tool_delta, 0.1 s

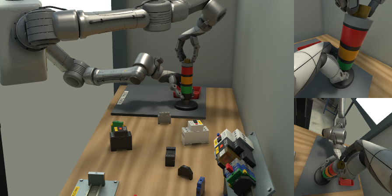R 169 427 1796, 0 100 1, -87 -1 50, 35, tips 14 25 134, 25 76 136, 6 76 135, -11 77 131. L 168 591 1794, 49 72 -50, -70 -1 -71, 40, tips 14 -23 133, 25 -79 135, 7 -81 136, -11 -73 132. Base. Camera 656, 0 32 95, 100 1 0

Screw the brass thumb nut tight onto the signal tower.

R501498501501501500501t500500500i501500500r500499500 L497500504501499500485t501462487i497526492m500517494r500500500 B500500500
